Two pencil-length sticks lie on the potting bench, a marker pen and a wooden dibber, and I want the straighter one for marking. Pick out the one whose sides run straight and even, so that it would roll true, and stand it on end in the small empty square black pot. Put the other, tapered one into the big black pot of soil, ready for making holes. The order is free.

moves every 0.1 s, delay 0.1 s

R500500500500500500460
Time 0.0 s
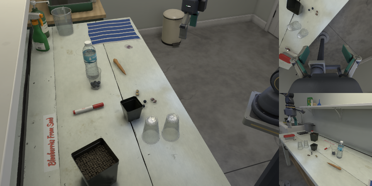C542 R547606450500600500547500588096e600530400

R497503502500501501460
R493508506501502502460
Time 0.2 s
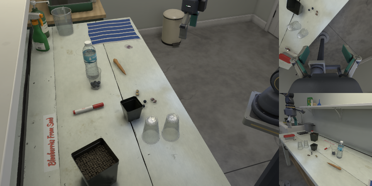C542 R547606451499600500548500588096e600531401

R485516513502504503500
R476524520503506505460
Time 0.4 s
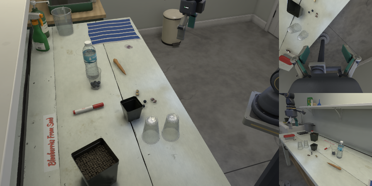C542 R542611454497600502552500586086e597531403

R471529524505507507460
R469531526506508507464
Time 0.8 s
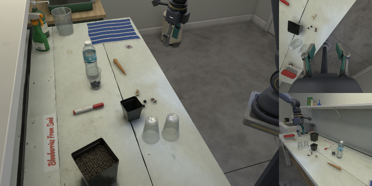C542 R530623464488599509560500580055e586537412

R467532527506508508500
R466531527506508507500
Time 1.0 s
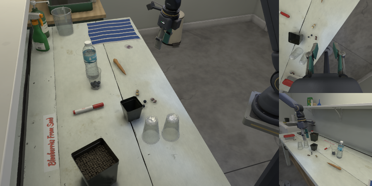C542 R523631470484598514565500576046e581541417

R466531527507508507500
R467531527507508507500
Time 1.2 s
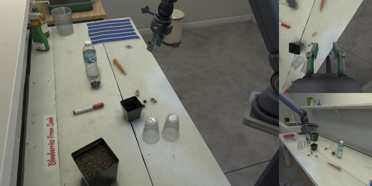C542 R514640478479596521571500571046e574547421

R467531527507508507500
R467532526507508506500
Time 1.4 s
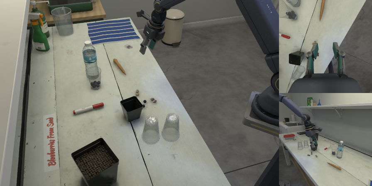C542 R506647483476593527575500566046e568553424

R467532527508508506500
R468532527508508506500
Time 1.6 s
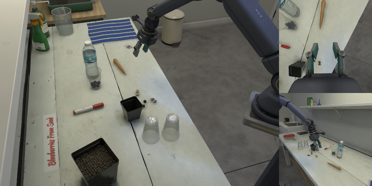C542 R501652488475591532578500562046e561561426

R468533526507508506500
R469533526508508505500
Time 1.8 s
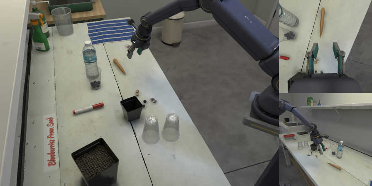C542 R492661495473588539583500556046e555571427

R470533525508508505500
R471533524507507505500
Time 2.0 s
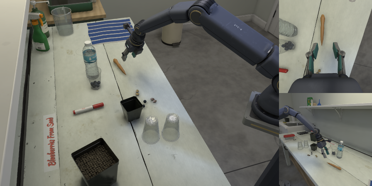C542 R487667499473586544585500552046e549583428

R477527519506505504500
R485518512
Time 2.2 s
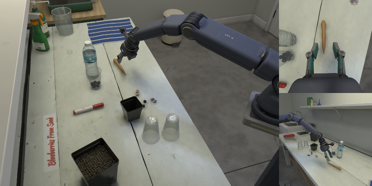C542 R481674504473583549588500548046e546594429

R491510507502501501500
hold
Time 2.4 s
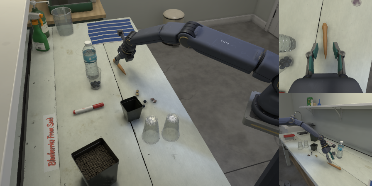C542 R480676505473582550588500548046e545600430

hold
hold
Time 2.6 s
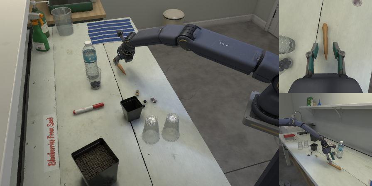C542 R480676505473582550588500548046e545600430

hold
R500505500
R500512499
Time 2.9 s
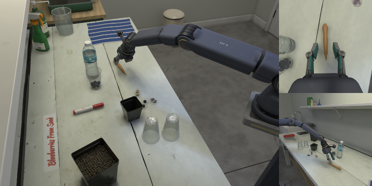C542 R479676505473582550588500548046e545601430

R501519499
R500522499
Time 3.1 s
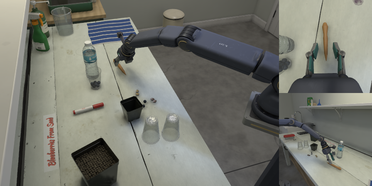C542 R480681505473582550588500548046e545604430

R500517500
R500510500
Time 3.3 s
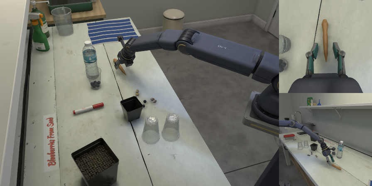C542 R480685505473582550588500548046e545607430

R500505500
hold
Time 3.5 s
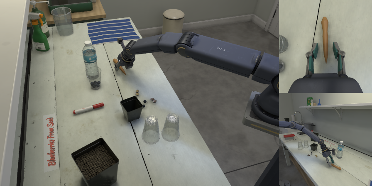C542 R480686505473582550588500548046e545608431

hold
R500499500500500500460
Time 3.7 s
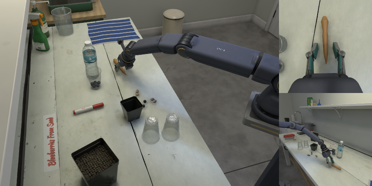C542 R480686505473582551588500548046e545608431

R500499500500500500460
R500500500500500500460
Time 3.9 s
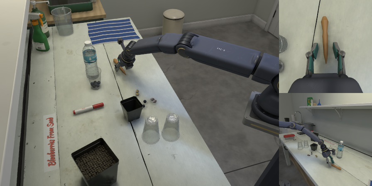C542 R480686505473582551588500548046e545608431

hold
R500500500500500500460
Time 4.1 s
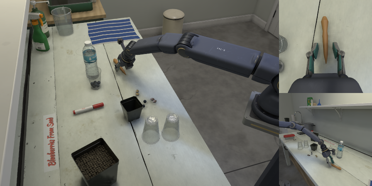C542 R480686505473582551588500548038e545608431

R500500500500500500462
hold
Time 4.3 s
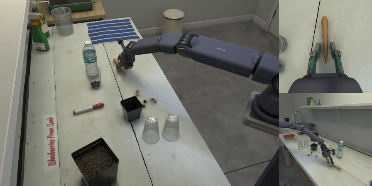C542 R480686505473582551588500548021e545608431

hold
hold
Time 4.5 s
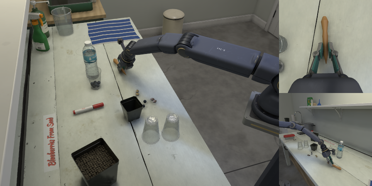C542 R480686505473582551588500548016e545608431

hold
R501499499
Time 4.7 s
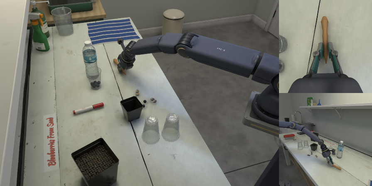C542 R480686505473582551588500548015e545608431

R504496497
R509491493
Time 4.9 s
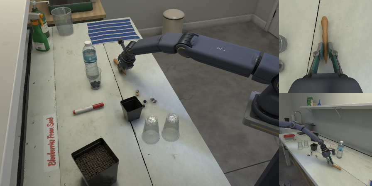C542 R481685504473582551588500548015e545606430

R519487485500499500500
R529486477
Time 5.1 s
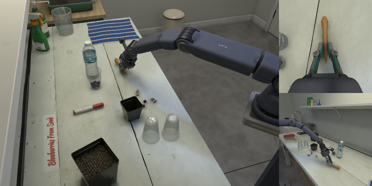C542 R484683502472582551588500548015e544596427

R535489472500499500500
R539493470500499499500
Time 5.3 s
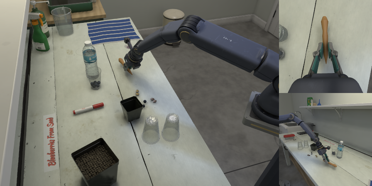C542 R494680494471581551587500549015e545585423

R540497469499499499500
R539501470499498499500
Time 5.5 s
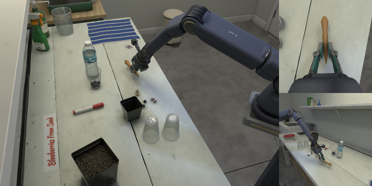C542 R501679488471581550587500550015e547577420

R539506470
R537509471500499500500
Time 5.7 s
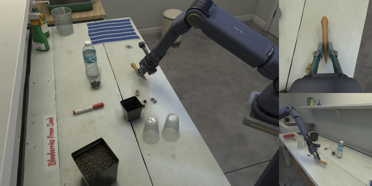C542 R512681480470582549586500552015e548572417

R531512476
R524514482
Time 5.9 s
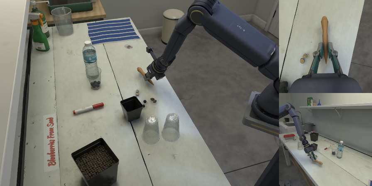C542 R518683475469581550585500552015e549570416

R514513490499499499500
R505508496499499499531
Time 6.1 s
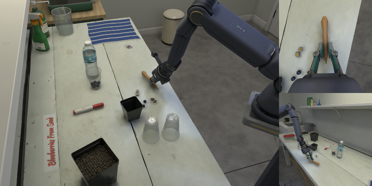C542 R521685474469582549585500552015e548571416

R501504499
R500501500
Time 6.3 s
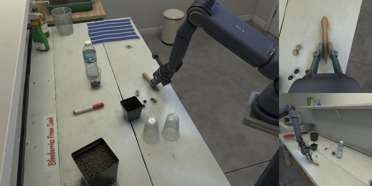C542 R521686473470582549585500553015e548572416

hold
hold
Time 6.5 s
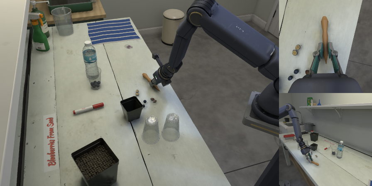C542 R521686473470582549585500553019e548572416

hold
hold
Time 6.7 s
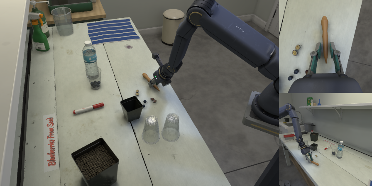C542 R521686473470582549585500553035e548572416

hold
hold
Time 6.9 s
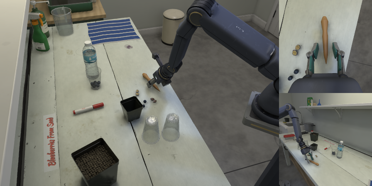C542 R521686473470582549585500553046e548572416

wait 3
R499500502498500499500
R497499506495500497500
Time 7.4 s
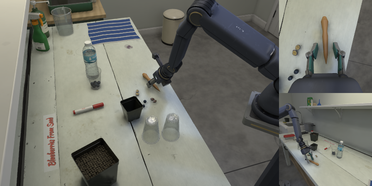C542 R521686473470582548585500553046e549571417

R493498510491500495500
R491499514488500493500
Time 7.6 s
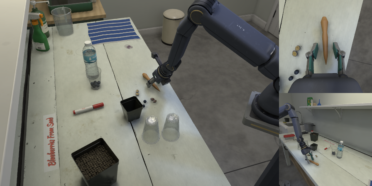C542 R519686476474587542585500552046e551570422

R490499517486500491500
R490499517485500491500
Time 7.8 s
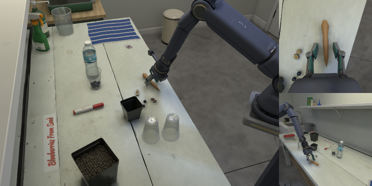C542 R518686479478591535585500552046e555571429

R490500517485499491500
R490502517485499491500
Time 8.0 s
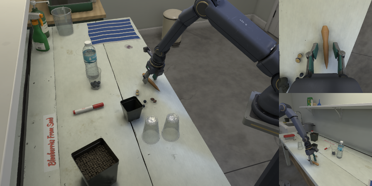C542 R515686483485596525585500552046e558576436

R490503517486500492500
R491504515487500492500
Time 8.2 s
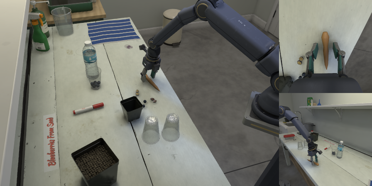C542 R513686486492599513585500553046e559584441

R493503511490500494500
R496502507494500497500
